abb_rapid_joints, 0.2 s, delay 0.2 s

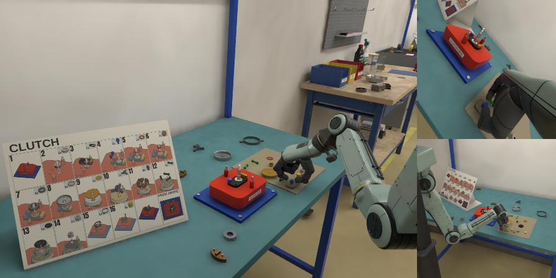R joints 50 10 105 31 -89 -58, 487 -314 25, 6 -11 -99, 98 21 3, 9, tips 22 36 129, 24 76 131, 8 52 90, -13 49 80. Torso joints 681. Base. Camera 134 635 587, 56 -73 -39, -79 -61 3
MoveAbsJ [50.2,10.1,104.7,30.8,-89.1,-57.8], vmax, fine, tool0;
g_MoveTo 8.8;
Set_thumb [22.2,36.3,128.8];
Set_index [23.7,76.1,130.7];
Set_middle [7.7,52.3,89.7];
Set_ring [-13.5,48.8,79.6];
Set_torso [681.0];
Set_base [0.0,0.0,0.0];

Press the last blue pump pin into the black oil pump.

MoveAbsJ [50.2,10.2,104.7,30.7,-89.1,-57.8], vmax, fine, tool0;
g_MoveTo 0.6;
Set_thumb [22.2,41.8,128.9];
Set_index [24.7,69.3,130.8];
Set_middle [7.7,52.4,89.8];
Set_ring [-13.5,49.1,79.1];
